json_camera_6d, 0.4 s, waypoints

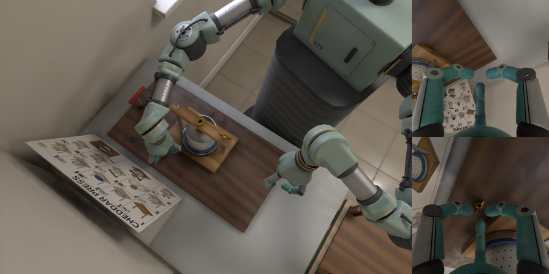R -153 51 1036, 0 34 94, 55 -79 29, 24, tips 0 -22 132, 16 9 132, -16 9 132. L 209 133 837, -24 48 84, 74 65 -16, 24, tips 0 20 132, 18 -11 132, -17 -10 132. Base. Camera 1031, 0 -35 -94
{"right": {"position": [-0.153, 0.051, 1.036], "rotation": [-0.837, -0.514, 0.188, 0.548, -0.786, 0.288], "gripper": 0.024, "thumb": [0.000, -0.022, 0.132], "index": [0.016, 0.009, 0.132], "middle": [-0.016, 0.009, 0.132]}, "left": {"position": [0.209, 0.133, 0.837], "rotation": [0.625, -0.589, 0.512, 0.743, 0.651, -0.158], "gripper": 0.024, "thumb": [0.000, 0.020, 0.132], "index": [0.018, -0.011, 0.132], "middle": [-0.017, -0.010, 0.132]}, "base": [0.000, 0.000, 0.000]}

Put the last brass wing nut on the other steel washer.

{"right": {"position": [-0.155, 0.063, 1.065], "rotation": [-0.837, -0.514, 0.189, 0.548, -0.786, 0.288], "gripper": 0.025, "thumb": [0.000, -0.020, 0.132], "index": [0.018, 0.010, 0.133], "middle": [-0.018, 0.010, 0.133]}, "left": {"position": [0.209, 0.133, 0.837], "rotation": [0.625, -0.589, 0.512, 0.743, 0.651, -0.158], "gripper": 0.025, "thumb": [0.000, 0.020, 0.132], "index": [0.019, -0.011, 0.132], "middle": [-0.018, -0.011, 0.132]}, "base": [0.000, 0.000, 0.000]}
